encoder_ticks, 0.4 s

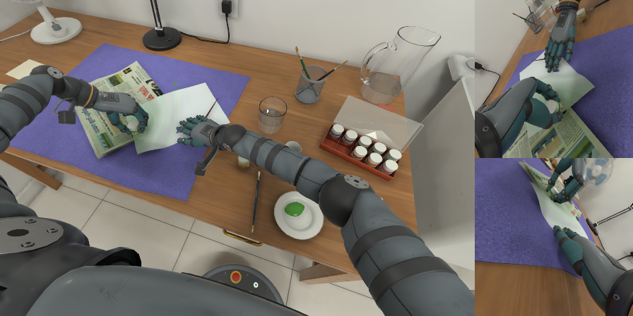R joints 60 -14 -91 50 54 -29 1, 449 245 720, 19 11 -98, 33 93 17, 31, tips 56 104 74, 26 145 96, 4 155 101, -17 144 98, -40 123 85. L joints 34 73 -40 60 117 -67 -78, 412 451 777, -1 0 -100, -67 75 0, 20, tips 16 -28 125, 24 -61 125, 7 -65 126, -10 -43 56, -22 -42 51. Torso joints 655. Camera 116 23 1281, 50 17 -85, 32 -95 0
2727,1887,1008,2616,2661,1713,2063,31,56,104,74,26,145,96,4,155,101,-17,144,98,-40,123,85,2432,2877,1590,2730,3379,1283,1159,20,16,-28,125,24,-61,125,7,-65,126,-10,-43,56,-22,-42,51,655

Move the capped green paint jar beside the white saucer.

2731,1858,996,2569,2693,1674,2033,16,56,104,74,29,135,106,6,142,113,-17,144,98,-40,122,85,2432,2881,1595,2713,3385,1268,1143,5,16,-44,121,22,-54,123,6,-55,122,-11,-42,56,-21,-41,52,654
